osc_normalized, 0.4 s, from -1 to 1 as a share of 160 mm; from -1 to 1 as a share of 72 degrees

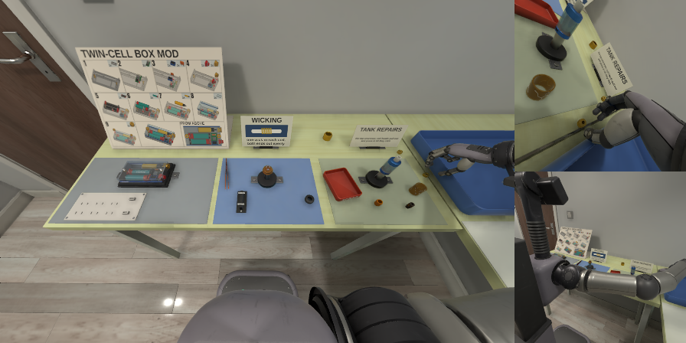R 439 -543 36, 5 3 -100, 86 51 6, 24, tips 13 21 104, 20 58 105, 5 57 105, -8 34 55. Base. Camera 123 -2 457, 58 1 -82, 1 -100 0

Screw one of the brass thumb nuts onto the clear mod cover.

[-0.003, 0.024, -0.057, 0.000, 0.000, -0.014, 0.40, 0.000, 0.000, 0.000, 0.000, 0.000, 0.000, 0.000, 0.000, 0.000, 0.000, 0.000, 0.000, 0.000, 0.000, 0.000]
